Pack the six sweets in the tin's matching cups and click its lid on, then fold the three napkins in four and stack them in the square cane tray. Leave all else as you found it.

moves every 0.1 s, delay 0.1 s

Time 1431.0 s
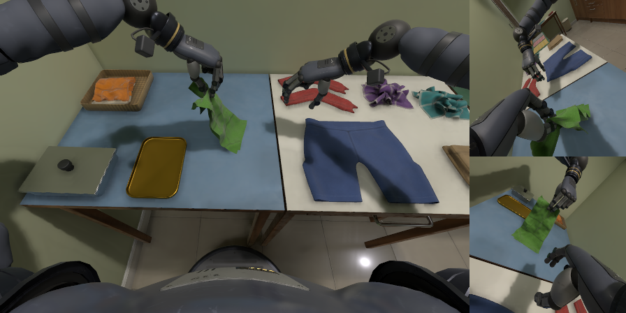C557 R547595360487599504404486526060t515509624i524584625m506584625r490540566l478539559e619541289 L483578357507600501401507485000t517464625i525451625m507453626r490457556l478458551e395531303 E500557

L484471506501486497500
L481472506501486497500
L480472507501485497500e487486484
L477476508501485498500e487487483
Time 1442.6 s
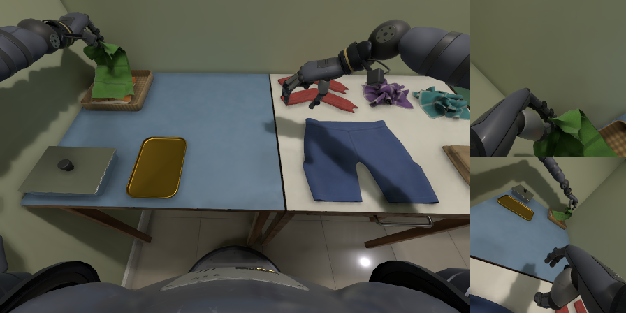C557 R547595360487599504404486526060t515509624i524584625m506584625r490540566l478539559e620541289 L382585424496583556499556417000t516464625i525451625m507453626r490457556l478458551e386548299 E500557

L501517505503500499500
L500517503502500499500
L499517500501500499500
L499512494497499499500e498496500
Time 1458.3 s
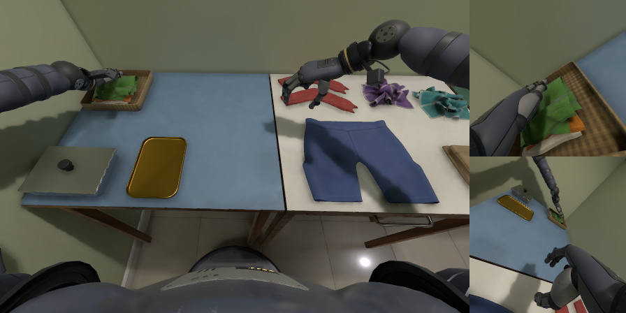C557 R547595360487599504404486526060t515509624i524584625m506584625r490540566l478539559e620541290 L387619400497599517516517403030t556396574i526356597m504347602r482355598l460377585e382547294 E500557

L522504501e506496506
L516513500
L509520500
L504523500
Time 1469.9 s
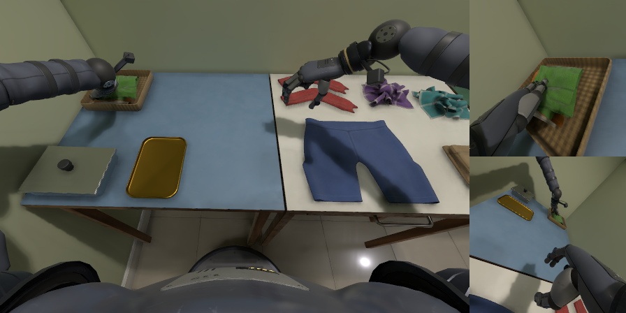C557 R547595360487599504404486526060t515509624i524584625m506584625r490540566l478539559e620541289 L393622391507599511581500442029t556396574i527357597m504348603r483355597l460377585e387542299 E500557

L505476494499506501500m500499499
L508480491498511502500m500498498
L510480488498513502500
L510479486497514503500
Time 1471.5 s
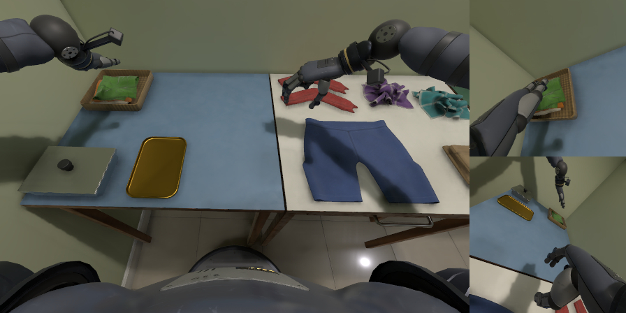C557 R547595360487599504404486526060t515509624i524584625m506584625r490540566l478539559e620541289 L404595376501600500542500409030t556396574i527357597m505346602r483355597l460377585e376530284 E500557

R501499499t500494500i500506500m500506500 L503499497500501500500
R502497497500502500500t500486500i500514500m500514500 L507497494500503501500
R502493494500504499500t501481499i500518500m500521500 L513493489500505501500
R504490492499505499500t501484499 L518490484500508500500
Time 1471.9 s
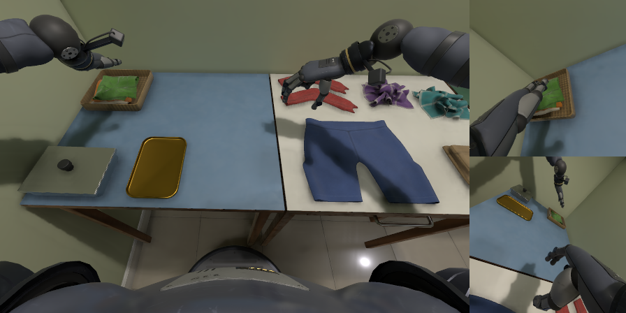C557 R548593359488599504405487529086t515497625i524598626m506597626r490540566l478539559e621540288 L408594373500600500538500407030t556396574i527357597m505346602r483355597l460377585e375529282 E500557

R505488490499506499500i500506499 L523487480500510500500
R505487488499507498500i500503499 L526487477500511500500
R505486488499508498500 L527487476499512499500
R506486488499508498500 L526486477499512499500e496494490
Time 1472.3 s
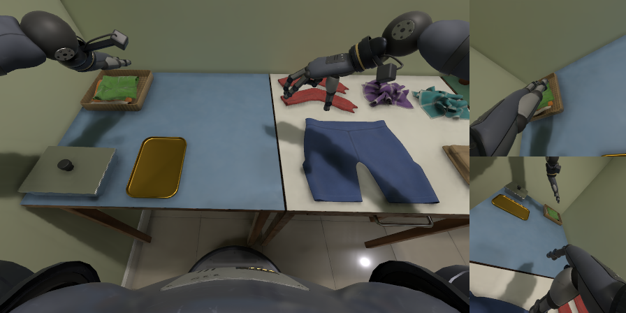C557 R550588354490599504409490540096t516488623i524604625m506606625r490540566l478539559e624536282 L419588364500600500521500402030t556396574i527357597m505346602r483355597l460377585e372529277 E500557

R505486488499508498500 L526486477500511500500
R505486489499508498500 L527487477500511500500
R506486489499507498500 L527487477500512500500
R505487489499507498500 L526487477499512500500
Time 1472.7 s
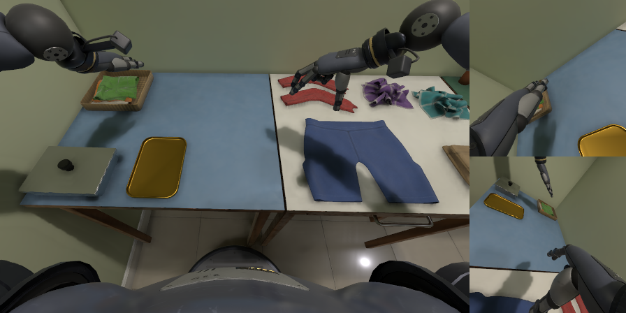C557 R553582349494600503414493550096t516488623i524606624m506606625r490540566l478539559e627534276 L431582353500600501504501400030t556396574i527357597m505346602r483355597l460377585e371527274 E500557

R504489490499506499500 L522489481499509500500
R503491492500505499500e503494491 L517491485500507500500
R503495495500503499500 L512494490500505499500
R501497497500502499500 L507497494499503499500
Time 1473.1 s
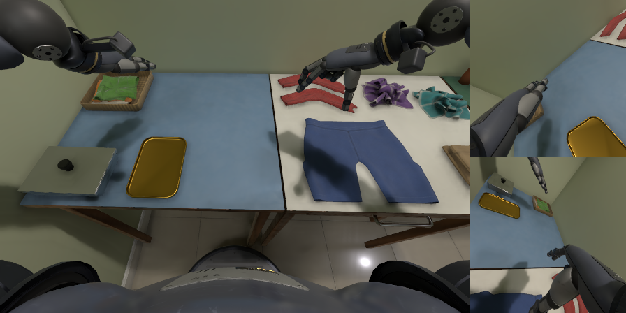C557 R554578346495600503418494557096t516488623i524606624m506606625r490540566l478539559e629532272 L438578346500600501492500400030t556396574i527357597m505346602r483355597l460377585e371526273 E500557

L503499498
R500499500
L500500500500500500500
hold
R500500500
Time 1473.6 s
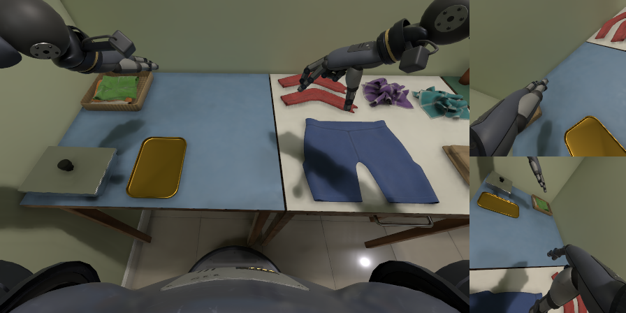C557 R554577345496600503419495558096t516488623i524606624m506606625r490540566l478539559e629531272 L439577346500600500491500400030t556396574i527357597m505346602r483355597l460377585e371525273 E500557

hold
hold
hold
hold
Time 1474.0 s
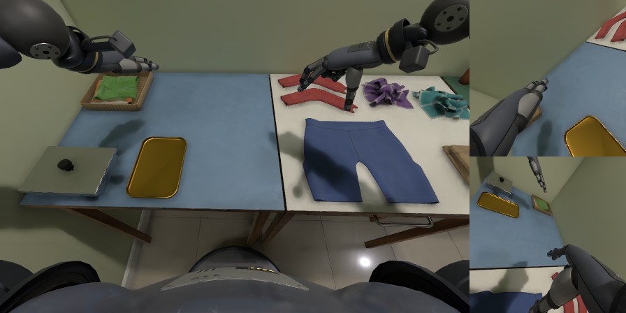C557 R554577345496600503418495558096t516488623i524606624m506606625r490540566l478539559e629531272 L439577346500600500491500400030t556396574i527357597m505346602r483355597l460377585e371525273 E500557

hold
hold
hold
hold
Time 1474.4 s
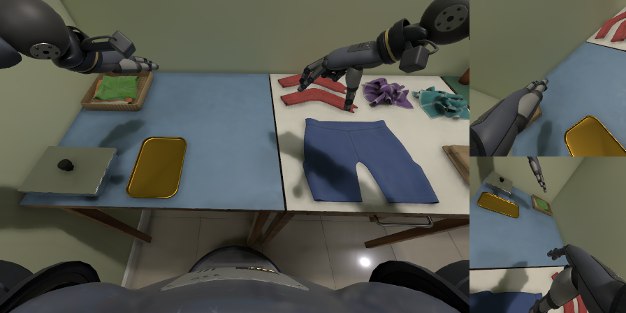C557 R554577345496600503418495558096t516488623i524606624m506606625r490540566l478539559e629531272 L439577346500600500491500400030t556396574i527357597m505346602r483355597l460377585e371525273 E500557

done
